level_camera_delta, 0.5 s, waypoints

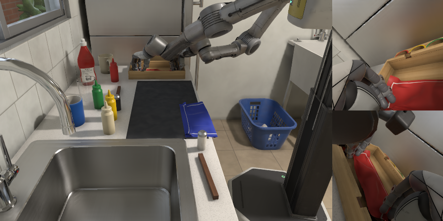R 55 463 1312, -13 98 15, -65 -20 73, 14, tips 16 36 134, 25 66 135, 6 66 135, -11 66 131. L -135 464 1308, -15 97 17, 66 23 -72, 11, tips 17 -38 134, 25 -66 136, 7 -66 135, -11 -65 131. Base. Camera 1400, 0 47 88, 100 0 0

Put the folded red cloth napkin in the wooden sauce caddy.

R502501497500500500502t499498500i500500500m500500500r500500500 L503501498500500500508t499508502i500500500m500500501r500499500 B500500500
